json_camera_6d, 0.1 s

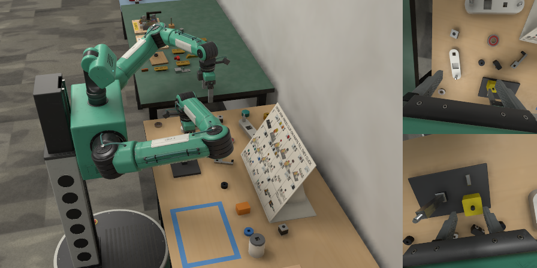R -59 28 2040, 1 80 60, -21 -58 79, 54. L 28 -186 2085, 1 80 60, 22 58 -78, 110. Base. Camera 1325, -1 -80 -60
{"right": {"position": [-0.059, 0.028, 2.040], "rotation": [-0.977, 0.135, -0.165, -0.213, -0.581, 0.786], "gripper": 0.054}, "left": {"position": [0.028, -0.186, 2.085], "rotation": [0.977, -0.133, 0.169, 0.215, 0.581, -0.785], "gripper": 0.110}, "base": [0.000, 0.000, 0.000]}

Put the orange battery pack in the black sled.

{"right": {"position": [-0.038, 0.029, 2.002], "rotation": [-0.975, 0.140, -0.172, -0.221, -0.579, 0.784], "gripper": 0.054}, "left": {"position": [0.027, -0.186, 2.085], "rotation": [0.977, -0.134, 0.169, 0.215, 0.582, -0.784], "gripper": 0.110}, "base": [0.000, 0.000, 0.000]}
